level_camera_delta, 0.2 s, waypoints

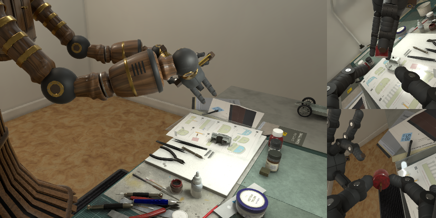R 109 322 930, 21 52 83, 66 56 -51, 19, tips 0 -20 144, 23 87 141, 0 17 146, -23 80 145. L 89 327 994, 45 16 -88, -76 59 -28, 38, tips 0 29 145, 23 -100 131, 0 -27 146, -23 -100 131. Camera 1239, 1 42 91, 100 -2 0

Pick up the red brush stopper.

R502504504502502500485t500514495i500500500m500480491r500500500 L500500500500500500501t500499500i500497497m500501500r500498497
